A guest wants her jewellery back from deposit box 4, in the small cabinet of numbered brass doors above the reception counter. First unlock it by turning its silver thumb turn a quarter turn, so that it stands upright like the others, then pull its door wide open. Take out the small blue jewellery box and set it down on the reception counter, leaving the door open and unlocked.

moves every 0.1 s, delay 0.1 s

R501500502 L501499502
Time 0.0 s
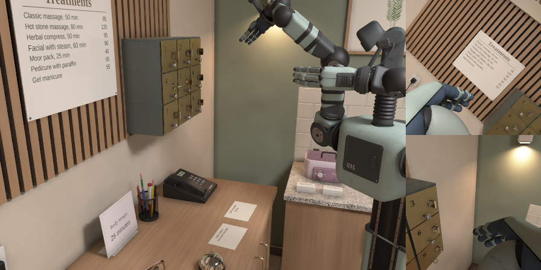C516 R537510603431570518525499597080t513490603i518589604m503590605r489590602e608526554 L570525484463497593593497537081t513510603i518411604m503411605r489410602e665562419

hold
Ri501500500r500491501
Rm501500500r500464495
Ri502500500m502500500r502447472
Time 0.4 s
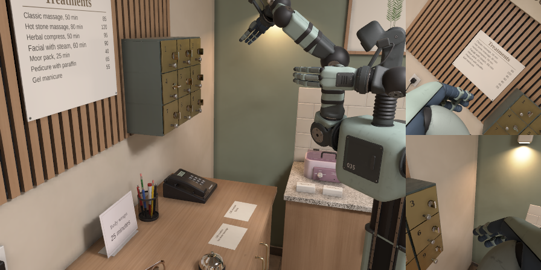C516 R537510603431570518525499597080t513490603i518589604m503590605r489588603e608526554 L570525484463496593593497537081t513510603i518411604m503411605r489410602e665562419

Rr502458456
Rr502482465
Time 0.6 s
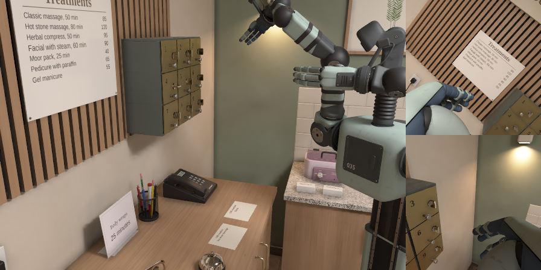C516 R537510603431570518525499597080t513490603i519589604m504590605r489551595e608526554 L570525484463496593593497537081t513510603i518411604m503411605r489410602e665562419

Rr501497483
Rr500499494
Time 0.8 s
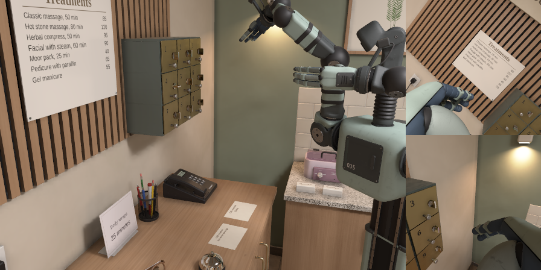C516 R537510603431570518525499597080t513490603i520589604m505590605r491533563e608526554 L570525484463496593593497537081t513510603i518411604m503411605r489410602e665562419

Ri500499501r500500495
R499501501500499498500t500503501i500494501m500496500
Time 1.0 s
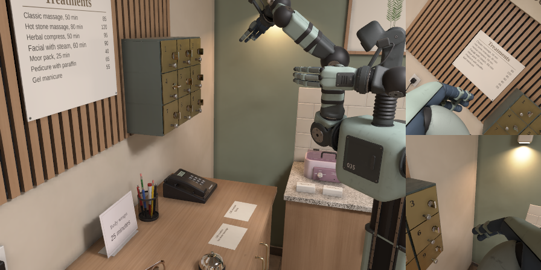C516 R537510603431570518525499597080t513489603i520589604m505590605r492533559e608526554 L570525484463497593593497537081t513510603i518411604m503411605r489410602e665562419

R495504501501497495500t500507501i500490501m500493500
R489508500503493490500t500510501i500490500m500490500
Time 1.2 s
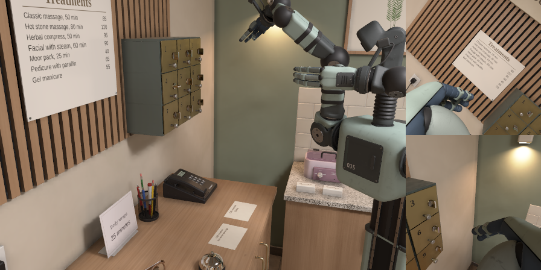C516 R536510603432571518525499597080t513490603i520586605m505589605r491533556e608526554 L571525484463496593593497537081t513510603i518411604m503411605r489410602e665562419

R482512499505489484500t500511500i500493499m500490500
R476516498506485478500t500510500i500494499m500489500
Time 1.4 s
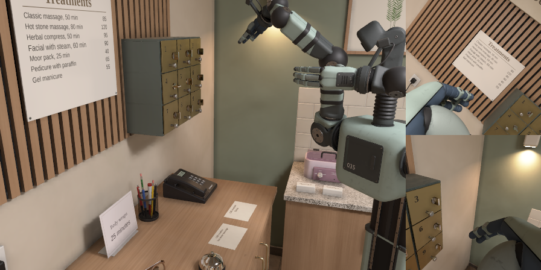C516 R534512602436575516520495598071t513496605i520578606m505583605r492533555e606526554 L570525484463496593593497537081t513510603i518411604m503411605r489410602e664562419

R473518497507482474500t500510500i500492500m500489500
R472519496508479473500t500511500i500490500m500489500
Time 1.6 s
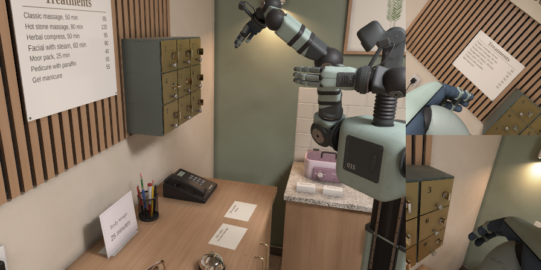C516 R529516602447584514508489599059t513503604i520574605m505576605r492533555e601527554 L571525484463496593593497537081t513510603i518411604m503411605r489410602e664562419

R473518496508477474500t500512500i500489500m500489500
R476517495508476475500t500511500i500489500m500489500
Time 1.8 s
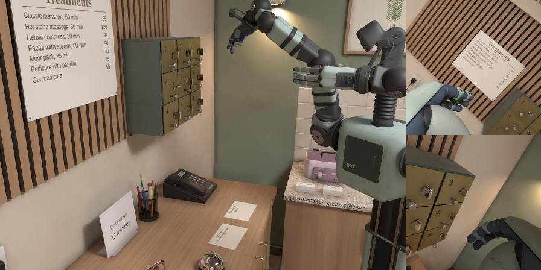C516 R523520600464592512490483598047t513509605i520568606m505569605r492533555e596528555 L570525484463497593593497537081t513510603i518411604m503411605r489410602e664562419

R479516495508475476500t500510500i500495500m500495500
R480515495508475477500t500503500i500495500m500495500
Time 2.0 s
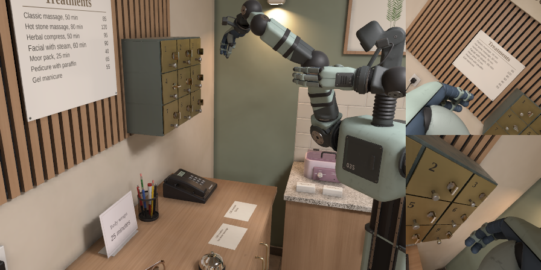C516 R518524599480597513469481593032t513516605i520561606m505562605r492533555e592529556 L570525484463497593593497537081t513510603i518411604m503411605r489410602e665562419

R480514495508474478500t500503500i500496500m500496500 L501500501
R482514495508474478500t500503499i500496499m500497499
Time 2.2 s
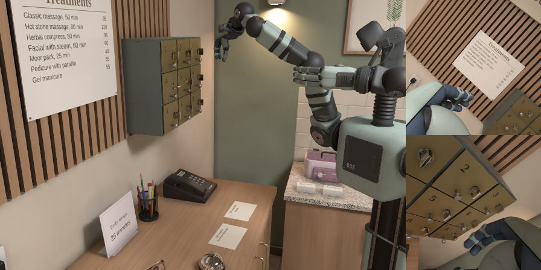C516 R514527598495598517449483584026t513521605i520559606m505559605r492533555e589530557 L570525484463497593593497537081t513510603i518411604m503411605r489410602e665562419

R483514495509473479500t501513497i499493498m500494498r500501498
R485513495509472481500t500500499i500499500m501500500r500501500
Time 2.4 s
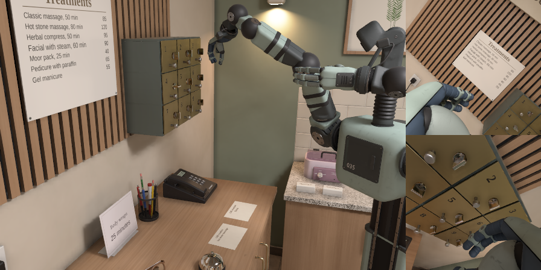C516 R510531597508597523431489571022t513522604i520556605m505556605r492533555e585531559 L570525484463497593593497537081t513510603i518411604m503411605r489410602e665562419

R487512495510472481500t500504499i500498500m500498500r500500499 L502499501
R489510495510472482500t499495502i501503501m500502501r500500501
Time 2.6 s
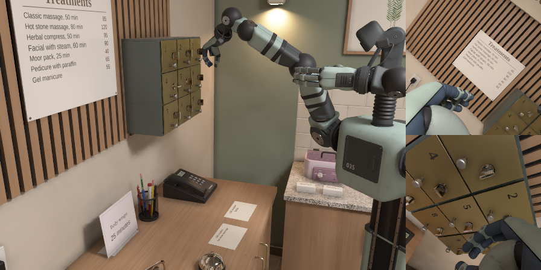C516 R507534596516593533416496554013t513528603i519552604m505554604r491534554e584532560 L570525484463497593593497537081t513510603i518411604m503411605r489410602e665562419

R490511495510471482500
R491511495511471483500t500497501r500500501
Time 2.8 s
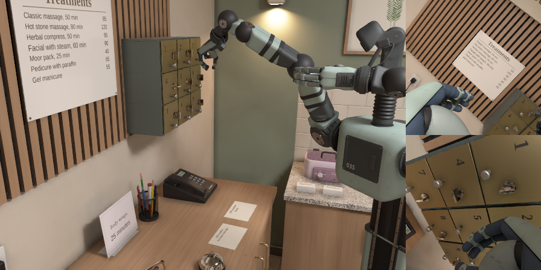C516 R504536594521587544407505535015t513526603i520553605m505554605r492534554e582532561 L570525484463497593593497537081t513510603i518411604m503411605r489410602e665562419

R492510495512471483500
R493509495512471484500
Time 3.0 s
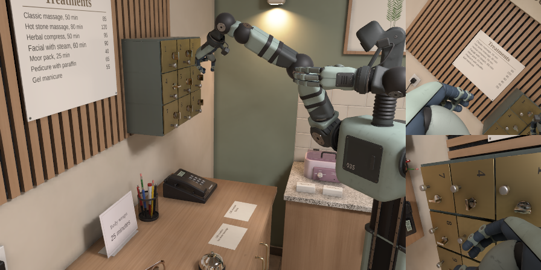C516 R502538594521580555402515515019t512523605i520555605m505556605r491534555e582532562 L570525484463497593593497537081t513510603i518411604m503411605r489410602e665562419

R494510496512471485500
R495509496513471485500
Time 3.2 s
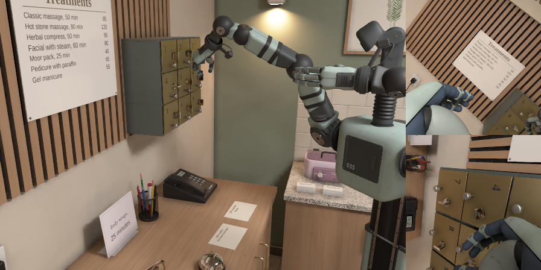C516 R500540593517572567404527496019t513523605i520555605m505556605r491534555e582532562 L570525484463497593593497537081t513510603i518411604m503411605r489410602e665562419

R496508497514472486500
R497508498514472486500
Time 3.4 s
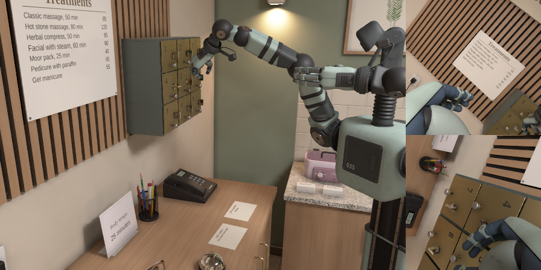C516 R498542592509563577411539478020t513523605i520555605m505556605r492534555e583532561 L570525484463497593593497537081t513510603i518411604m503411605r489410602e665562419

R497509498514471486500
R497509498515471486500
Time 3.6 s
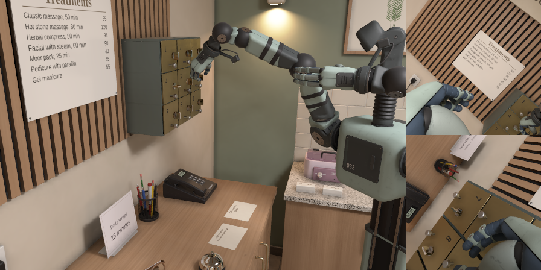C516 R497543591498554584421551465020t513523605i520555605m505556605r492534555e584532560 L570525484463497593593497537081t513510603i518411604m503411605r489410602e665562419

R498509499516471486500
R498508500516471487500
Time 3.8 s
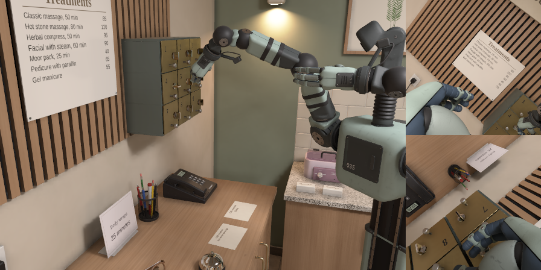C516 R495545591484545588436563456020t513523605i520555605m505556605r491534555e585531559 L570525484463497593593497537081t513510603i518411604m503411605r489410602e665562419

R498508500516471487500
R498508501517472487500
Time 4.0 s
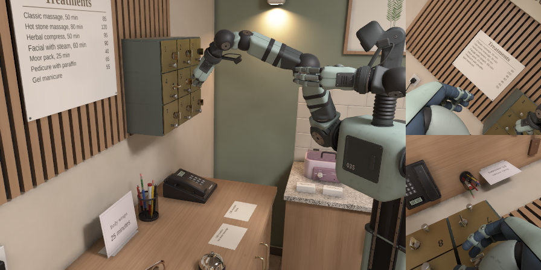C516 R494547590469537588453574452020t513523605i520555605m505556605r491534555e586532557 L570525484463497593593497537081t513510603i518411604m503411605r489410602e665562419

R497509502518472487500
R497509502518472487500
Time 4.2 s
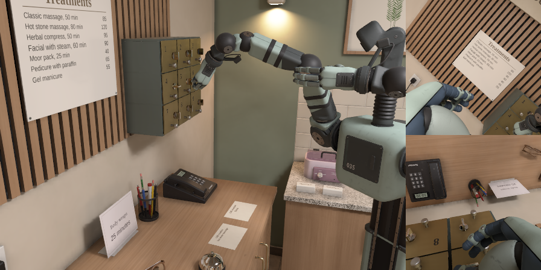C516 R493548590454530584471584454020t513523605i520555605m505556605r491534555e587532555 L570525484463497593593497537081t513510603i518411604m503411605r489410602e665562419

R497509503518472486500
R497508503518475487500
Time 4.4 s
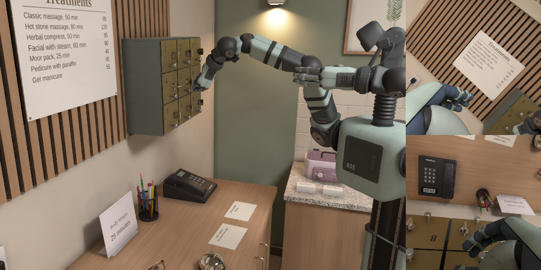C516 R492550590439524576489592462020t513523605i520555605m505556605r491534555e587533552 L570525484463497593593497537081t513510603i518411604m503411605r489410602e665562419

R498506504516478489500
R499505503512483492500
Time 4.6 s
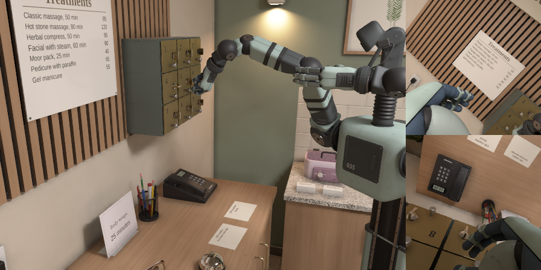C516 R490552590428520566504597474020t513523605i520555605m505556605r491534555e586534550 L570525484463497593593497537081t513510603i518411604m503411605r489410602e665562419

R499503502507489495500
R500502502504494497500
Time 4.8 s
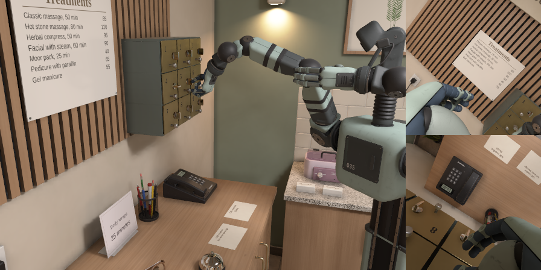C516 R490553590420519557513598485020t513523605i520555605m505556605r491534555e586536549 L570525484463497593593497537081t513510603i518411604m503411605r489410602e665562419

hold
hold
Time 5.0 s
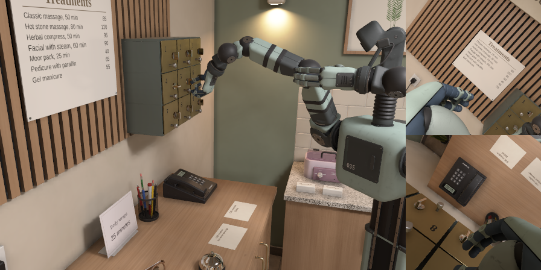C516 R489553590418520554516598489020t513523605i520555605m505556605r491534555e585536549 L570525484463497593593497537081t513510603i518411604m503411605r489410602e665562419

hold
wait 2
R502499503
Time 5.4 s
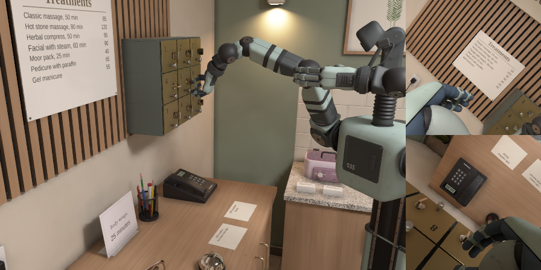C516 R489553590418520554517598490020t513523605i520555605m505556605r491534555e585536549 L570525484463497593593497537081t513510603i518411604m503411605r489410602e665562419

hold
hold
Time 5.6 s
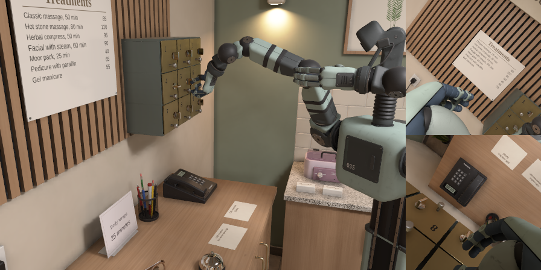C516 R489553590418520554516598490020t513523605i520555605m505556605r491534555e585536549 L570525484463497593593497537081t513510603i518411604m503411605r489410602e665562419

hold
R497500502t500501500i500499500
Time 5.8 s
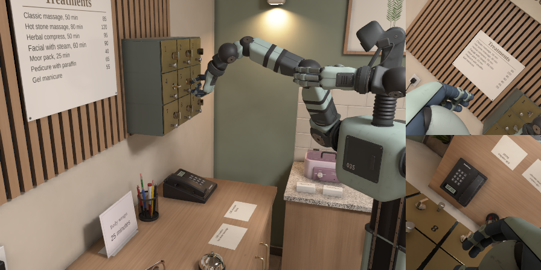C516 R489553590418520554516598489020t513523605i520555605m505556605r491534555e585536549 L570525484463497593593497537081t513510603i518411604m503411605r489410602e665562419

R491500503m500499500
R483502505
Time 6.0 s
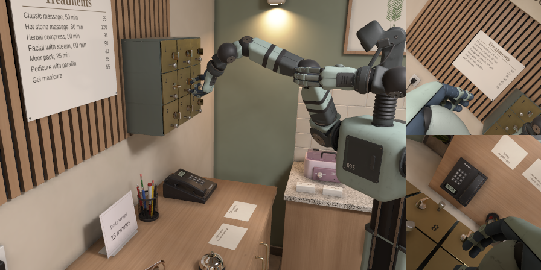C516 R488553591418520554516598489019t513524605i520555605m505556605r491534555e585536549 L571525484463496593593497537081t513510603i518411604m503411605r489410602e665562419

R478503507
R477502507
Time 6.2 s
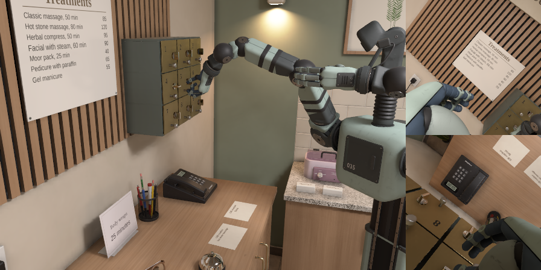C516 R484554591418520554517598489018t513524605i520554605m505555605r491534555e582536552 L571525484463496593593497537081t513510603i518411604m503411605r489410602e665562419

R480501507
R486500506499500501500
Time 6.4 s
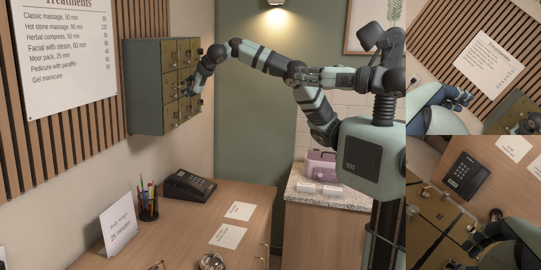C516 R479554593418520554517598489018t513524605i520554605m505555605r491534555e577537556 L570525484463497593593497537081t513510603i518411604m503411605r489410602e665562419

R492499503498500501500t500502500i500498500m500498500
R497499502498500501500t500505500i500495500m500495500
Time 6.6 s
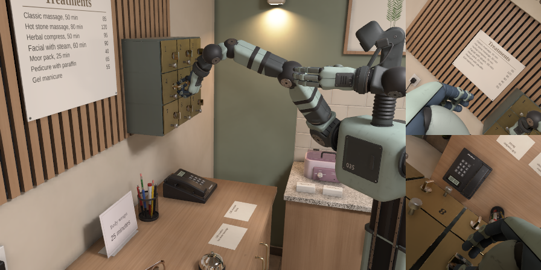C516 R476554594418520554516598488018t513524605i520554605m505555605r491534555e574538560 L570525484463497593593497537081t513510603i518411604m503411605r489410602e665562419

R499499501497500501500i500495500
R500499501494500502500t500505500i500494500m500495500
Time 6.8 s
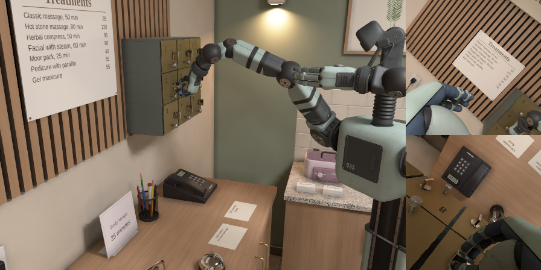C516 R475554594418520553516598487012t513527605i520551605m505552605r491534555e573538561 L570525484463497593593497537081t513510603i518411604m503411605r489410602e665562419

R500499502490500504500t500505500i500494500m500495500
R500500503483500506500t499500500i500494500m500495500
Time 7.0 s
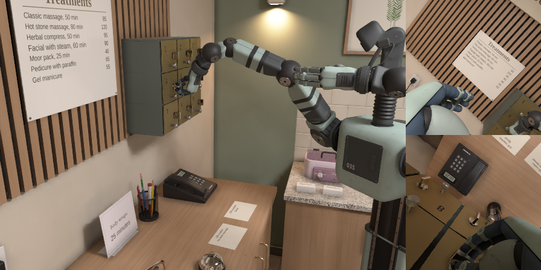C516 R475554594418522552514597481007t513529605i520548606m505549605r492534555e573537563 L570525484463497593593497537081t513510603i518411604m503411605r489410602e665562419

R501500503477500508500t500499500i500495500m500495500
R501500503473499509500t501512496i498495498m500495497r500500499
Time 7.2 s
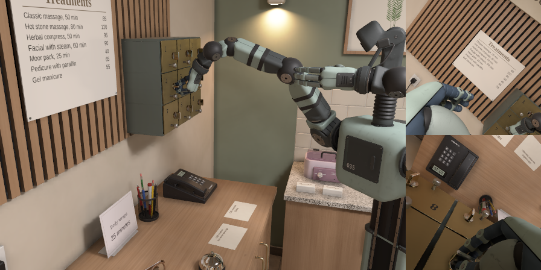C516 R475554594417525549509594468005t512528605i520545606m505547606r491534555e575536566 L570525484463496593593497537081t513510603i518411604m503411605r489410602e665562419

R501499504471499510500t503524490i497491495m499491494r500500497
R502499504471500510500t505532484i497489493m498487491
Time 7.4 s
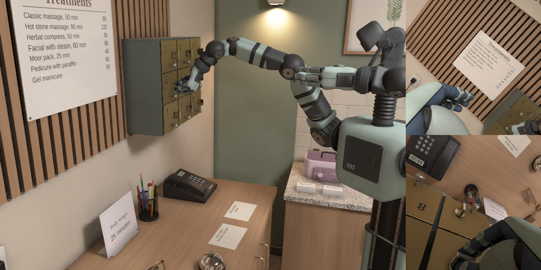C516 R474554594414528543503586449003t511529605i520543605m506547606r491534555e577533571 L570525484463496593593497537081t513510603i518411604m503411605r489410602e665562419

R502500503470500510500t506529486r500500498
R502501502470499509500m499485492r500500498
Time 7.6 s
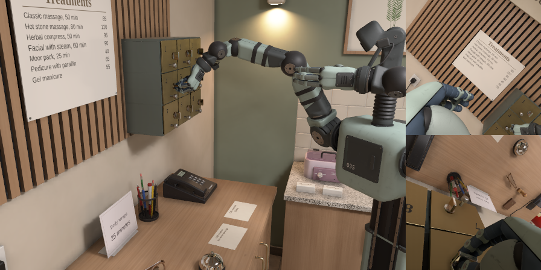C516 R474554594412530537496573432001t510531604i521542604m506548605r492534553e580531577 L570525484463497593593497537081t513510603i518411604m503411605r489410602e665562419

R502501503471499509500i495490495r500500498
R501501503471500510500t508528486r500500498
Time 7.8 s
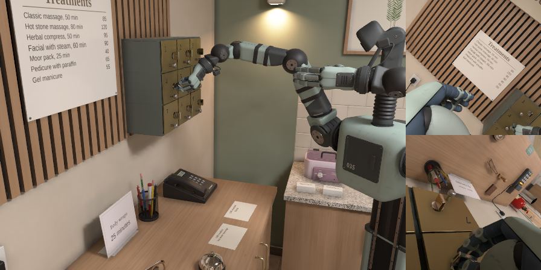C516 R475554594410532530492555417001t510531604i522542604m502547605r492534552e582529583 L570525484463497593593497537081t513510603i518411604m503411605r489410602e665562419

R501501502471500510500
R501501502471500510500i498486493m504488493r500501498e502502523
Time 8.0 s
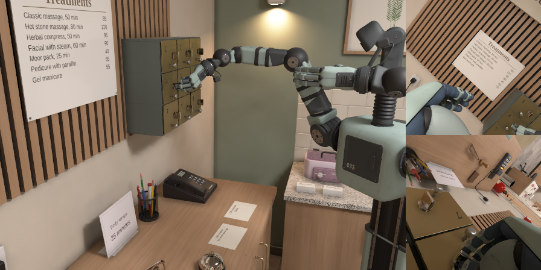C516 R475554595408530523488535407001t510531604i518545605m501545605r492534550e584528588 L570525484463497593593497537081t513510603i518411604m503411605r489410602e665562419

R501501502471500510500e497505516
R501502502472500509500e493506511
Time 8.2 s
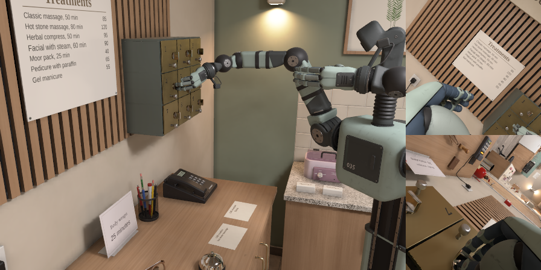C516 R475554594405528517487513402001t511531604i520545605m501545604r491535549e585528593 L570525484463497593593497537081t513510603i518411604m503411605r489410602e665562419

R501502502474499508500r500501498e491507508
R501503502481499506500e490506504
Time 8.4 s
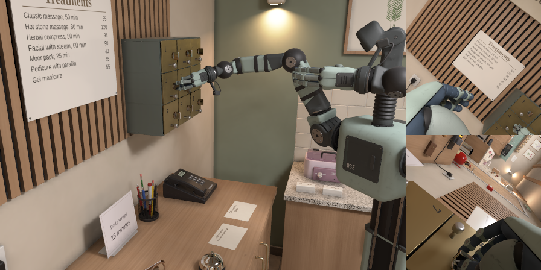C516 R475554594404524511486492401001t511531604i521544605m501545605r492535549e584530596 L570525484463497593593497537081t513510603i518411604m503411605r489410602e665562419

R501503501488500504500e491505499
R501502501m503486492
